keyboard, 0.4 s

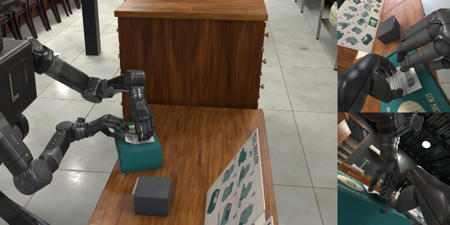R -178 811 1530, 88 47 -8, 47 -88 -2, 22, tips 15 29 124, 21 65 126, 4 66 125, -12 66 121, -27 68 109. L -119 830 1543, 1 100 0, -31 0 95, 40, tips 15 -19 125, 21 -76 126, 4 -74 125, -12 -75 122, -27 -77 109. Base. Camera 929, 0 43 90, 100 0 0

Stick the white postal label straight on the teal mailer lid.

R> a13 r3 s3 x1 L> index -1 1 0 middle 2 -2 0
